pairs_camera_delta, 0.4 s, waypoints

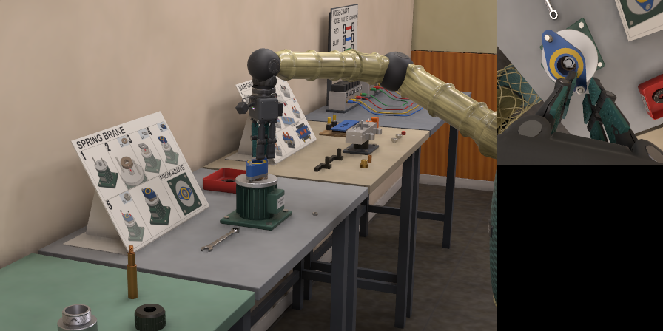R 39 -39 2171, 0 97 24, -34 -23 91, 22. Camera 680, 0 -97 -25

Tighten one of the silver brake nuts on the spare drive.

position x=+0 y=+0 z=+0 grip=-22
